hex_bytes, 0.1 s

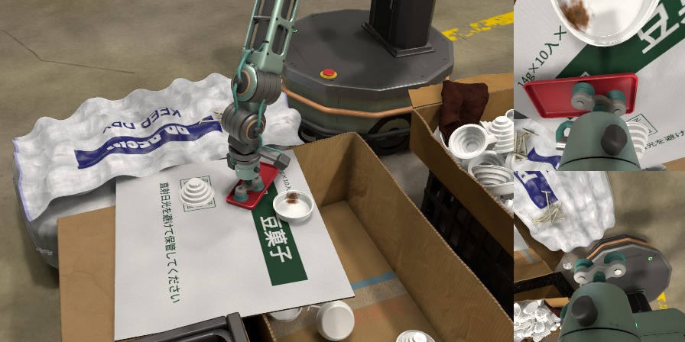R -41 474 1368, 0 100 0, -27 0 96, 40. L -37 767 857, 2 100 0, -71 2 -70, 0. Camera 997, -2 63 77, 100 3 0

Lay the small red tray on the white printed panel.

800800800800800800000800800800800800800FFF
